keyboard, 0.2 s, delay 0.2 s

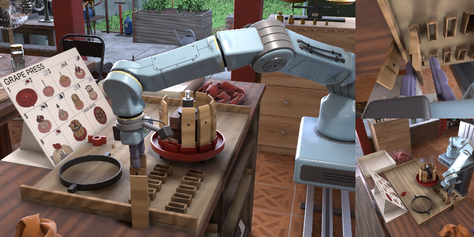R -97 482 920, 10 99 -4, 31 1 95, 23. Base. Camera 621, 0 37 93, 100 0 0

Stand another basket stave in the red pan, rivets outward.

> x23
